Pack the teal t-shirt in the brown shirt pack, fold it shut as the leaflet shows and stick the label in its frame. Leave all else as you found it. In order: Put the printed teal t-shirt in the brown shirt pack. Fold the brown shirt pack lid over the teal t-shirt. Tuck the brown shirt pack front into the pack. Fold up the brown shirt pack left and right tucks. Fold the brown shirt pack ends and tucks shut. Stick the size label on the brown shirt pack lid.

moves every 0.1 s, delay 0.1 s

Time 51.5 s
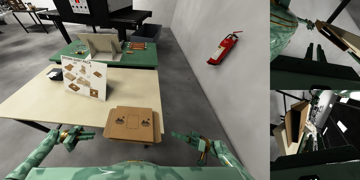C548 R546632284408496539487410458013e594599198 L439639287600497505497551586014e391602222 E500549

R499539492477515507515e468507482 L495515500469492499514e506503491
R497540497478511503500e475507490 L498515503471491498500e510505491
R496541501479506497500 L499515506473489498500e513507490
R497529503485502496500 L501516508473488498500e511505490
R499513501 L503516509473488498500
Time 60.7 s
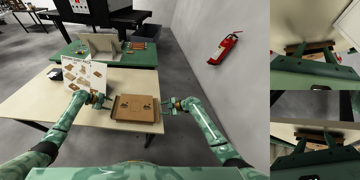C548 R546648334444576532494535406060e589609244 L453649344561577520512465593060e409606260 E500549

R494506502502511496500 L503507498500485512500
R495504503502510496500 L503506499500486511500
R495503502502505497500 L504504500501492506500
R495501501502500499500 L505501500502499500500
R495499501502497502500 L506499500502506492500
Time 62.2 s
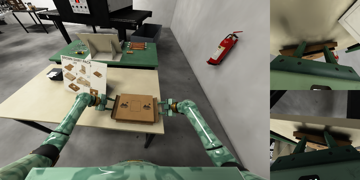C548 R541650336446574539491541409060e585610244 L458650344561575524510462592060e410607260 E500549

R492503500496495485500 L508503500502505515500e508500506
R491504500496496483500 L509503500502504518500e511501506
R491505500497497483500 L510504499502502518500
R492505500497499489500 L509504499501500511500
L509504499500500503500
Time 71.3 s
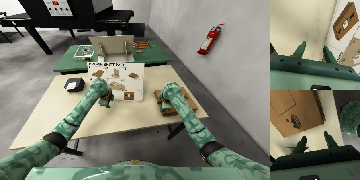C548 R543637331501598520496520402060e575608261 L455637340503598520515480597060e416604270 E500549

B499513496
B500506498
hold
hold
hold
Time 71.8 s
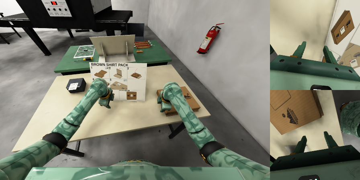C548 R543637331501598520496520402060e575608261 L455637340503598520515480597060e415604270 E500549

hold
L481496502508497500470
L462493504515494500500
L454492503518493500500
L454493503518493500500
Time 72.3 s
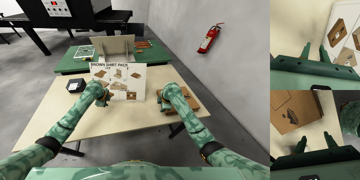C548 R543637331501598520496520402060e575608261 L444635341501594534509466594030e404604262 E500549

L454493504518493500500
L455492505518493500500
L455491504518493500500e475492466
L455492504518493500500
L455494506518493501500
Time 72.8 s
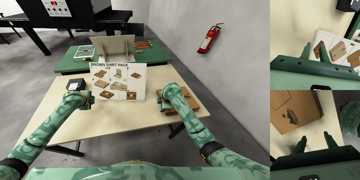C548 R543637331501598520496520402060e575608261 L420631344496578563497437578030e389600244 E500549

L456496508518493501500
L458499512519496501500
L459503516521499502500
L459505519522500503500
L460507520521500503500
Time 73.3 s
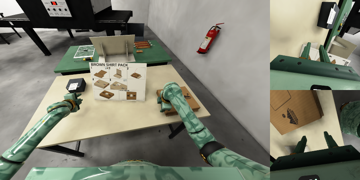C548 R543637331501598520496520402060e575609261 L397631351490551585494414551030e385598234 E500549

L460508520521500503500
L460508520521500503500
L461509520521500503500
L464510519520500502500
L480507511512499501500
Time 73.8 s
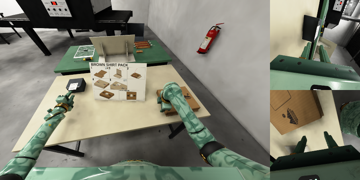C548 R543637331501598520496520402060e575609261 L375634363489514598499401514030e398606243 E500549

L495503504504499500500
L500500500
hold
hold
hold
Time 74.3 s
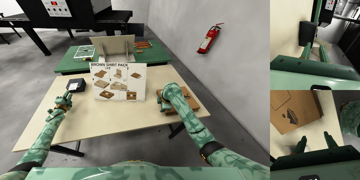C548 R543637331501598520496520402060e575609261 L372636365489507599499400507030e400607246 E500549

hold
L500500501
hold
hold
hold
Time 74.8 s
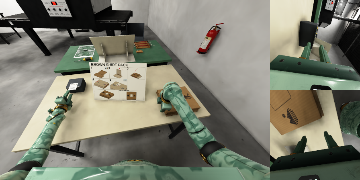C548 R543637331501598520496520402060e575608261 L372636365488507599499400507030e401607246 E500549

L498501511
L496503522
L495503527
L495503525
L497501515500500500500
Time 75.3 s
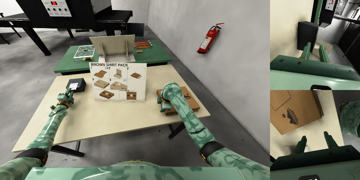C548 R543637331501598520496520402060e575608261 L370637375489507599499400507030e402603260 E500549

hold
hold
L500499499500500500470
hold
hold
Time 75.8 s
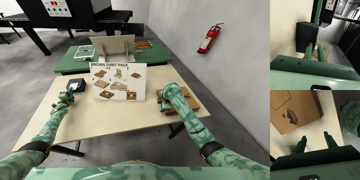C548 R543637331501598520496520402060e575609261 L370637377489507599499400507000e402603262 E500549

hold
hold
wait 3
L500500498
L502497490
L503492481498500500500
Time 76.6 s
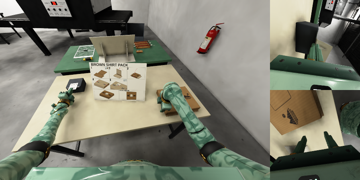C549 R543637331501598520496520402060e575608261 L370637376488507599499400506000e402603259 E500549

L504484474493500499500
L504478477487501498500
L505478479484501497500
L506481480484500496500
L505489486489500497500
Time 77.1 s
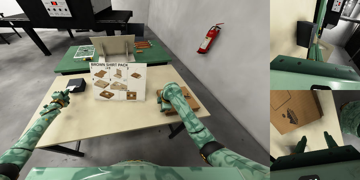C548 R543637331501598520496520402060e575609261 L372628364489526596496403526000e380593241 E500549

L502496494
hold
hold
hold
hold
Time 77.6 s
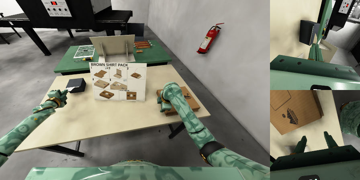C548 R543637331501598520496520402060e575608261 L372626362489533594495406532000e377589240 E500549

L499499500
L499498499
hold
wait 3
L500500500
Le496495502
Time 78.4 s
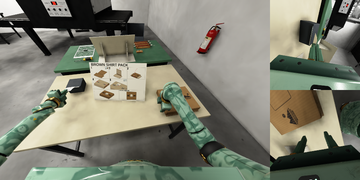C548 R543637331501598520496520402060e575608261 L372626362489533594495406532000e376589240 E500549

Le493491503
L512499493499500500500
L529499483497501500500
L538499477496500500500
L540500476496500499500
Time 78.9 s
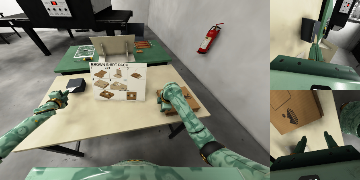C548 R543637331501598520496520402060e575608261 L380626357490535593495406535000e374586236 E500549

L540501477496500499500
L540500477496500499500e502503489
L542499478496500499500
L543500480496501499500
L545501486496501499500
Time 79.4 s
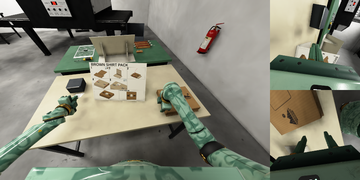C548 R543637331501598520496520402060e575608261 L402625344490542590493409542000e377589230 E500549

L548502491496501500500
L551501495497501500500
L552501498497500499500
L553501499497500499500
L553501499497501499500
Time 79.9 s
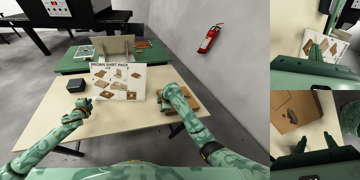C548 R543637331501598520496520402060e575608261 L428626340491548587493412547000e392604234 E500549

L553501500497501500500
L553501500497501500500
L553501499497501499500
L553501499497501499500
L552501499497501499500
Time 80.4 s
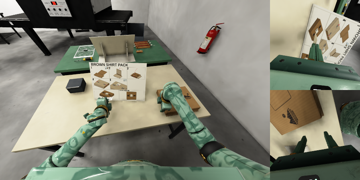C548 R543637331501598520496520402060e575608261 L457627339493553585493415553000e417614240 E500549

L552501499497501499500
L552501499497501499500e543503513
L553501499497500499500e543500513
L552501499497500500500
L552501499497501500500e541495512
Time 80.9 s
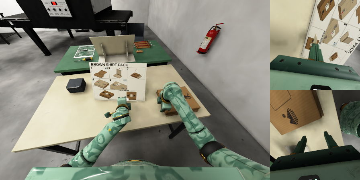C548 R543637331501598520496520402060e575608261 L485628339494558581492418557000e441616246 E500549

L537500499498501499500e525495512
L515500499499501499500
hold
L499500500
hold
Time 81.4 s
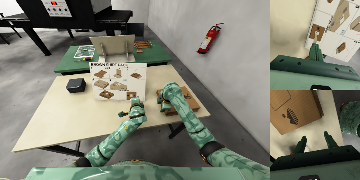C548 R543637331501598520496520402060e575609261 L498628338495560580493420559000e447614249 E500549

Le496500505
Le490499512
Le489498514
hold
hold
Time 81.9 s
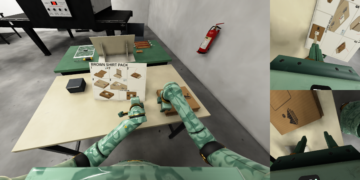C548 R543637331501598520496520402060e575609261 L498628339495560580493420559000e444614253 E500549

hold
hold
B501496500
B502489500
B502481501
